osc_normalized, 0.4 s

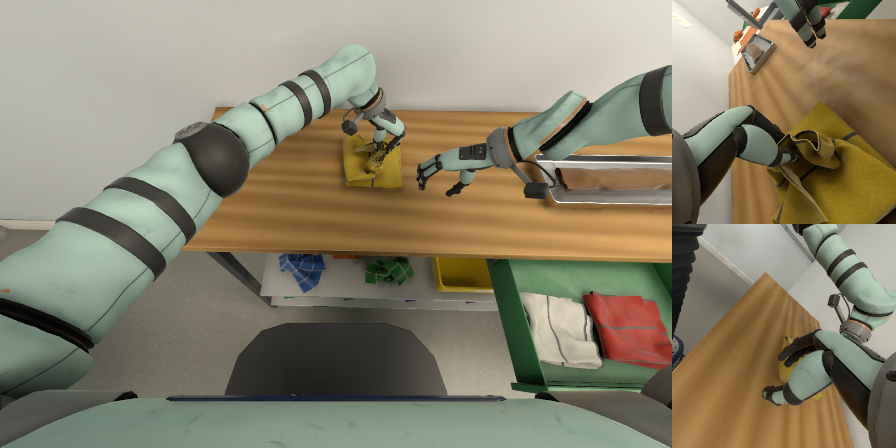R 431 -199 932, -1 11 -99, 30 95 10, 41, tips 12 13 104, 18 66 105, 3 66 105. L 564 -111 892, 1 7 -100, -1 100 7, 0, tips 12 -30 106, 17 -42 105, 4 -43 106. Base. Head 0 55. Camera 127 -2 1354, 47 0 -88, 0 -100 0

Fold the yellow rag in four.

[0.000, 0.000, 0.000, 0.000, 0.000, 0.000, -0.02, 0.000, 0.000, 0.000, 0.000, 0.000, 0.000, 0.000, 0.000, 0.000, -0.011, -0.059, -0.067, 0.184, -0.146, -0.026, 1.00, 0.000, 0.000, 0.000, 0.000, 0.000, 0.000, 0.000, 0.000, 0.000, 0.000, 0.000, 0.000, 0.000, 0.000]
